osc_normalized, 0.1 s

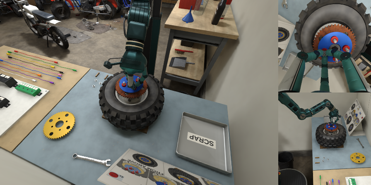R 593 78 221, 0 0 -100, -100 4 0, 9, tips 0 -13 152, 11 6 151, -10 6 152. Base. Camera 953 174 615, -63 -13 -77, -22 98 1

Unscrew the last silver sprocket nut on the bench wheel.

[-0.001, 0.000, -0.004, 0.001, 0.001, -0.088, 0.86, 0.000, 0.000, 0.000, 0.000, 0.000, 0.000, -0.002, 0.007, 0.001, 0.000, 0.000, 0.000]
